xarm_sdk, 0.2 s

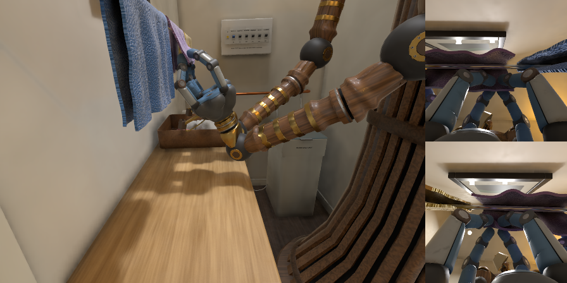R 605 -101 1206, 47 -6 88, -61 70 37, 20, tips 0 -21 175, 18 0 174, 0 18 174, -18 0 174. L 604 63 1209, 47 0 88, 62 71 -33, 14, tips 0 18 174, 16 1 172, 0 -16 172, -15 0 171. Base. Camera 533 632 1202, 3 -93 -36, -100 -2 -3
right.set_servo_cartesian([604.6, -101.2, 1206.1, 22.7, 16.9, 47.7])
right.set_gripper_position(86)
right.move_thumb(0.0, -21.2, 175.1)
right.move_index(17.8, 0.2, 174.0)
right.move_middle(-0.2, 18.2, 173.8)
right.move_ring(-18.5, 0.1, 173.8)
left.set_servo_cartesian([604.2, 63.4, 1208.9, -20.6, 19.1, -48.4])
left.set_gripper_position(63)
left.move_thumb(0.0, 18.4, 174.0)
left.move_index(15.6, 0.5, 171.8)
left.move_middle(-0.4, -15.5, 171.9)
left.move_ring(-15.1, 0.1, 171.4)
base.move(0.0, 0.0, 0.0)

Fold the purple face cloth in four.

right.set_servo_cartesian([606.4, -101.1, 1209.5, 22.7, 16.9, 47.8])
right.set_gripper_position(119)
right.move_thumb(0.0, -23.2, 176.1)
right.move_index(18.8, 0.2, 175.0)
right.move_middle(-0.3, 20.2, 174.8)
right.move_ring(-20.5, 0.1, 174.8)
left.set_servo_cartesian([607.1, 63.6, 1212.2, -20.7, 19.2, -48.4])
left.set_gripper_position(44)
left.move_thumb(0.0, 17.0, 173.4)
left.move_index(12.6, -0.5, 171.8)
left.move_middle(-0.4, -12.5, 171.8)
left.move_ring(-13.1, 0.1, 171.4)
base.move(-0.2, 0.0, 0.0)
